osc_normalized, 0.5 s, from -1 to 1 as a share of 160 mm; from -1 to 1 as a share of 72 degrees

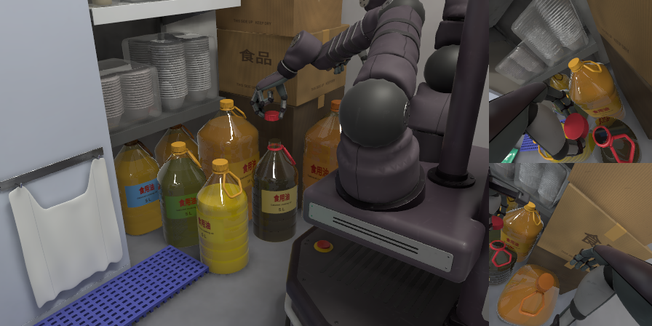R 449 -470 559, 0 0 -100, 99 -17 0, 114, tips 15 -24 137, 21 109 141, 4 109 141, -13 110 136, -28 111 118. L 596 -214 456, 0 0 -100, -94 -33 0, 41, tips 15 -11 139, 23 -67 141, 6 -67 140, -9 -36 58, -23 -36 52. Camera -244 869 912, 60 -68 -42, -75 -66 -2

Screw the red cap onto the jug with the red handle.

[0.000, 0.000, 0.000, 0.000, 0.000, 0.000, -1.00, 0.000, 0.000, 0.000, 0.000, 0.000, 0.000, 0.000, 0.000, 0.000, 0.000, 0.000, 0.000, 0.000, 0.000, 0.000, -0.009, -0.032, 0.001, 0.001, 0.005, 0.009, 0.55, 0.000, 0.000, 0.000, 0.000, 0.000, 0.000, 0.000, 0.000, 0.000, 0.000, 0.000, 0.000, 0.000, 0.000, 0.000]
